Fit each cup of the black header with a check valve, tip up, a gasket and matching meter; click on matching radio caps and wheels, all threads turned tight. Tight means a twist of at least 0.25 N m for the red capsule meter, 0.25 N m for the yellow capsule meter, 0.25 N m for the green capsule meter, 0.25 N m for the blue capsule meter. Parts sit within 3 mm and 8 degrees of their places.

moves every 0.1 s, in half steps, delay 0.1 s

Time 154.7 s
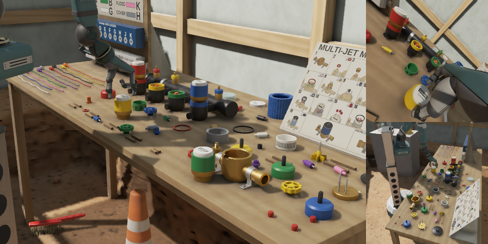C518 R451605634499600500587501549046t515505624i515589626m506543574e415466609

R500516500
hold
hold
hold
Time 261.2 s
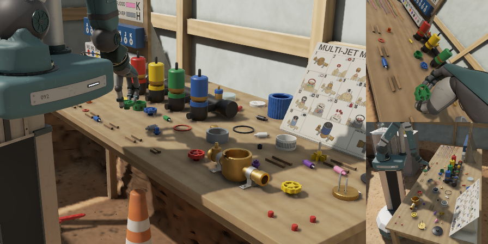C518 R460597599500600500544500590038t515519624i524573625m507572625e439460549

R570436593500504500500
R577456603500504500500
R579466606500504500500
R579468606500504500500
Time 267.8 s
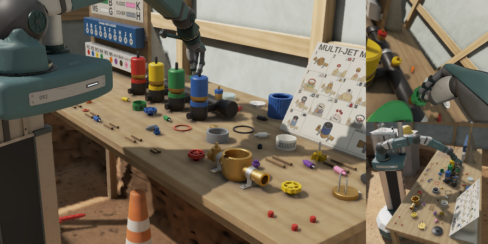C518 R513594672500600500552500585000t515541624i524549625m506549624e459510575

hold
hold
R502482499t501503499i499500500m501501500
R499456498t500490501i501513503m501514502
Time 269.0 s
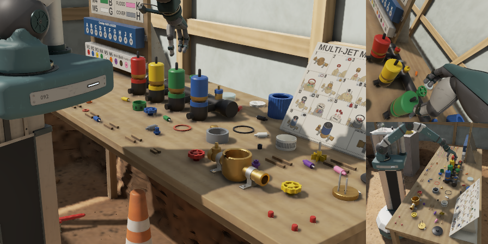C518 R496572660500600501548499588056t515511625i524582625m507583625e448476563

R411568438498490501500
R433594455498492501500
R460602475
R480590490
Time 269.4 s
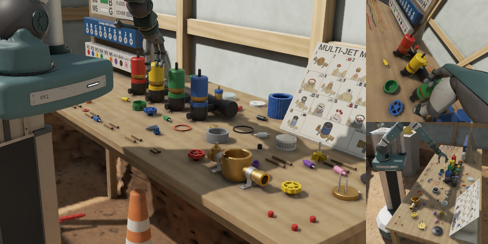C518 R476585645500600500541500591057t515511625i524583625m507583625e442470560

R493566497
R497542500
R500520500
hold
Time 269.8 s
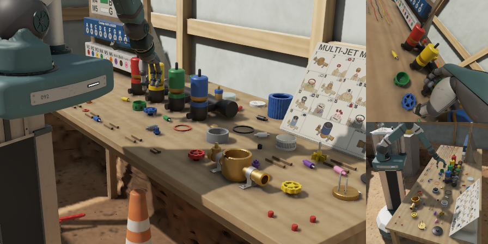C518 R474600643499600500541500591057t515511625i524583625m507583625e444477566

hold
hold
R500518500500498500500
R500538500
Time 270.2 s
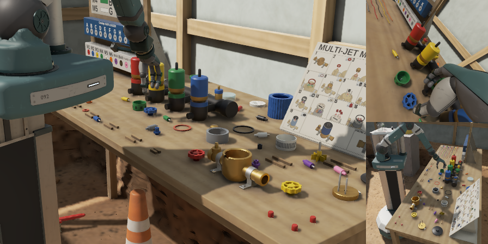C518 R474601643499600500541500591057t515511625i524583625m507583625e444478566

R500558500
R503566500502500499500
R502562499
R502550499
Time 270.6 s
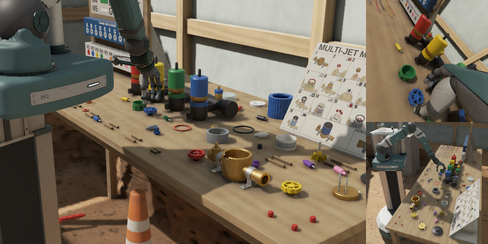C518 R474611643500600500540500592057t515511625i524583625m507583625e446485571

R500534500500500500500
R500522500
hold
R499502498
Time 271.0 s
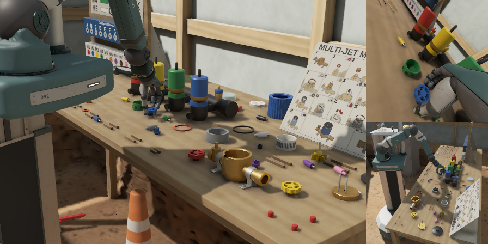C518 R474620643500600500540500592057t515511625i524583625m507583625e447491574

hold
hold
R500500500t500506500i500495500m500495500
hold
Rt500506500i500495500m500495500
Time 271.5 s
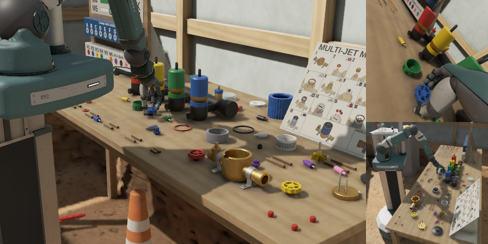C518 R474620643500600500540500592057t515511625i524583625m507583625e447491574

Rt500504500i500495500m500495500
Rt500504500i500495500m500495500
Rt500504500i500495500m500495500
Rt500504500i500495500m500495500
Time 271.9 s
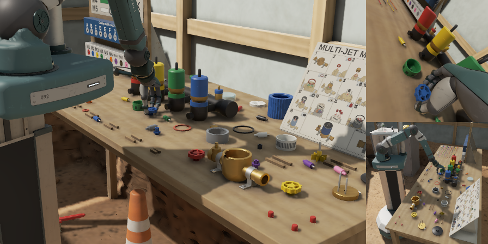C518 R474620643500600500540500592043t515518625i524576625m507576625e447491574

Rt500502500i500499500m500499500
Rt500508499i500497500m500497499
Rt501514497i499495499m499495498
R500498500t501515497i499494499m499494498
R500486500t501516497i499492499m500492498
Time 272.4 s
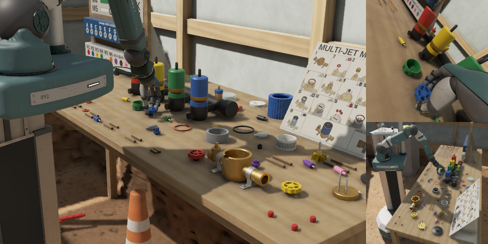C518 R474620643500600500540500592039t515519625i524573626m507573626e447491574

R500470500i499491498m500491498
R500446500
R499424498
R500396500
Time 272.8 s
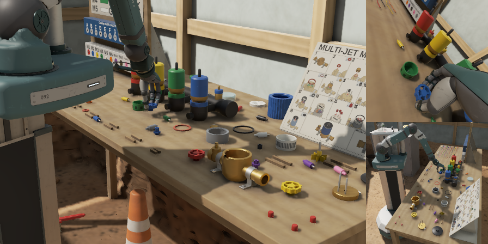C518 R474614643500600500540500592038t515520624i524573625m506572625e447487572

R500378500
R504370499
R513372501500502500500
R540384501498506501500
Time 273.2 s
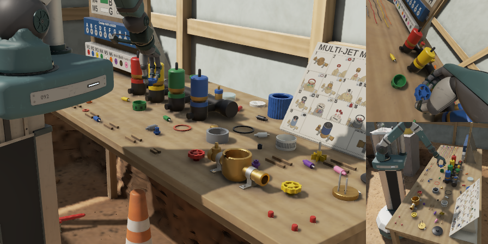C518 R474590643500600500540500592038t515520625i524572625m506572625e442472562

R570400501498512501500
R600434505500516500500
R620462505500518500500
R631484504500520500500
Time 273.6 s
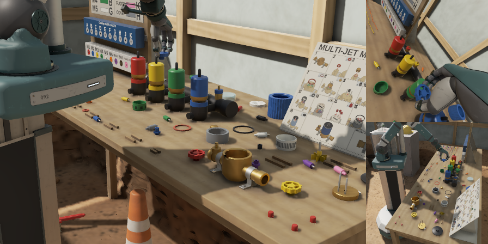C518 R484571644500600500546500589038t515520625i524572625m506572625e443465554

R636490503500520500500
R634500501502518499500
R630514502502516499500
R612548501502514499500
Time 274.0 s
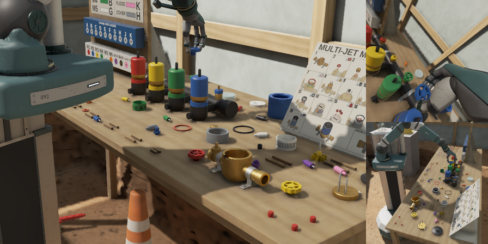C518 R510567645499600500557501582038t515520625i524572625m506572625e454473556

R587580501500510500500
R552594500
R523588498500502497500
R506566498
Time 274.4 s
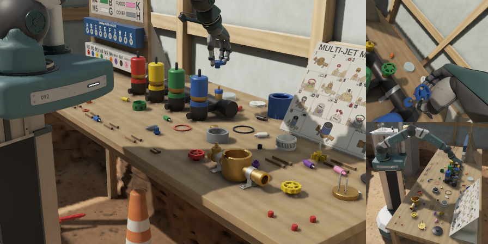C518 R532581646499600499565501576038t515520625i524572625m506572625e465489561

R500544497502500499500
R500520500
R499508498
hold
